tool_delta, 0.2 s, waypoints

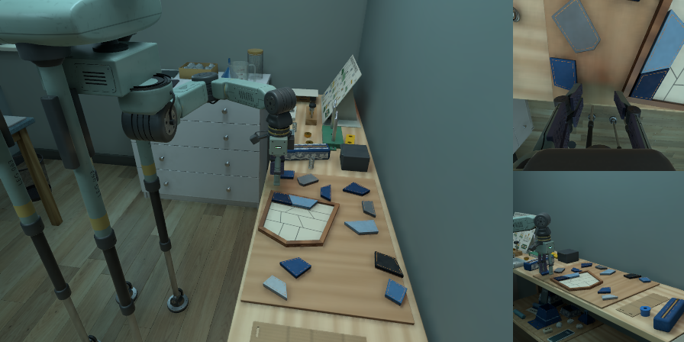R 68 560 883, 0 100 0, -6 0 -100, 53. Base. Camera 608, 0 53 85, 100 0 0

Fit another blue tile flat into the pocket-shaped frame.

R500500500500500500500 B500500500
